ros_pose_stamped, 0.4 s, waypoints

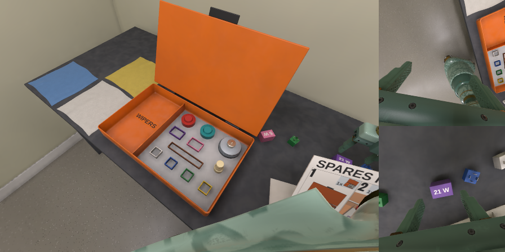R 208 -631 84, 0 0 -100, -75 -66 0, 68. L 438 364 401, 0 0 -100, 0 -100 0, 110. Base. Head -17 54. Camera 117 -22 619, 56 -17 -81, -29 -96 0
right_pose: {position: {x: 0.2077, y: -0.6312, z: 0.0837}, orientation: {x: -0.911, y: 0.413, z: 0.000, w: 0.002}}
right_gripper: {position: 0.0681}
left_pose: {position: {x: 0.4384, y: 0.3636, z: 0.4010}, orientation: {x: 1.000, y: 0.000, z: 0.000, w: 0.000}}
left_gripper: {position: 0.1100}
base: {forward: 0.0000, left: 0.0000, turn_left: 0.000}
head: {pan: -0.299, tilt: 0.950}

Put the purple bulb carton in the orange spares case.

right_pose: {position: {x: 0.2088, y: -0.6326, z: 0.0257}, orientation: {x: -0.912, y: 0.410, z: -0.004, w: -0.002}}
right_gripper: {position: 0.0651}
left_pose: {position: {x: 0.4383, y: 0.3637, z: 0.4010}, orientation: {x: 1.000, y: 0.000, z: 0.000, w: 0.000}}
base: {forward: 0.0002, left: 0.0001, turn_left: 0.001}
head: {pan: -0.296, tilt: 0.950}
